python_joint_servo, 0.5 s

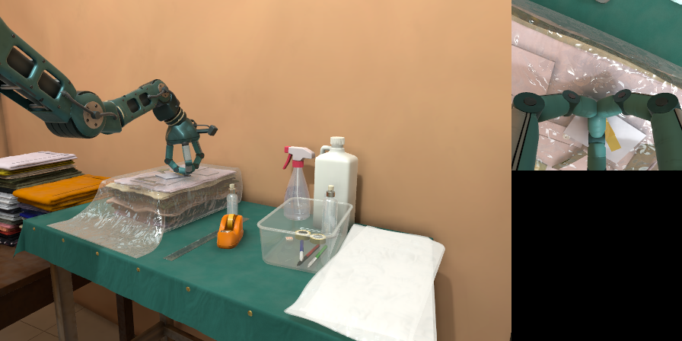R joints -13 47 58 -19 -64 -158, 690 101 121, 8 -6 -99, -99 13 -9, 0, tips 0 -8 137, 7 4 137, -7 4 137. Torso joints 628. Camera -76 -643 351, 81 54 -21, 55 -83 0
arm.servo_j([-0.235, 0.826, 1.018, -0.331, -1.124, -2.760])
arm.gripper.move(0.000)
arm.move_thumb(0.000, -0.008, 0.137)
arm.move_index(0.007, 0.004, 0.137)
arm.move_middle(-0.007, 0.004, 0.137)
torso.move(0.628)

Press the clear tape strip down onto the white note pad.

arm.servo_j([-0.234, 0.831, 1.033, -0.327, -1.142, -2.769])
arm.move_thumb(0.000, -0.006, 0.136)
arm.move_index(0.004, 0.002, 0.134)
arm.move_middle(-0.004, 0.002, 0.135)
